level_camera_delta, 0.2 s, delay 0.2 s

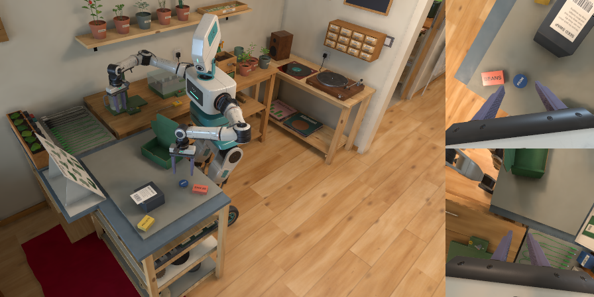R -582 1082 1677, 0 100 0, -59 0 -80, 40. L -160 1194 1244, 0 100 -9, -99 1 12, 84. Base. Camera 1307, 3 63 77, 100 -5 0

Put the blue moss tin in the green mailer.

R500500500500500500500 L498545497500500500494 B500500500
